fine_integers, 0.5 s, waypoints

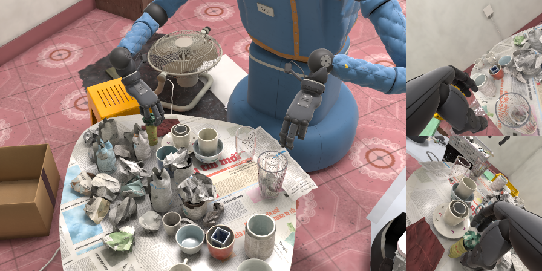R 643 -247 120, 0 -1 -100, 21 98 -1, 54, tips 17 11 124, 27 82 125, 6 82 124, -13 41 67. L 620 250 249, 14 1 -99, -99 -8 -14, 52, tips 16 -13 124, 27 -81 125, 6 -81 125, -13 -40 67. Camera 1549 602 1160, -60 -42 -68, -55 83 -3
64261,-24697,11997,3309,31229,-85,5398,1707,1146,12365,2674,8185,12458,560,8203,12437,-1314,4069,6677,61970,25041,24860,-22364,20536,-1422,5184,1627,-1270,12361,2667,-8113,12475,560,-8095,12464,-1310,-4024,6698

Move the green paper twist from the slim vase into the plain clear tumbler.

64279,-24713,12036,3316,31221,-85,3802,1711,1861,12367,2636,7278,12459,560,7289,12439,-1299,4024,6628,61975,25039,24847,-22366,20534,-1419,5231,1637,-1251,12361,2618,-8139,12474,560,-8147,12457,-1319,-4023,6664
